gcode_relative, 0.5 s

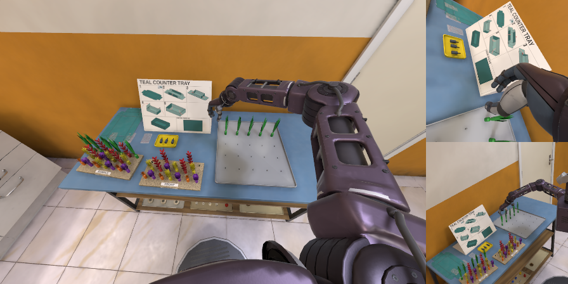R 632 -131 212, 0 0 -100, 87 49 0, 28, tips 13 19 104, 20 60 106, 5 59 105, -8 34 55, -18 33 50. Base. Head -12 50. Camera 127 -18 647, 63 -13 -77, -20 -98 0

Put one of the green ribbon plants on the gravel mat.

G91 G1 X43.6 Y-53.5 Z-6.2 A-0.2 B0.4 C-19.0 S27.9
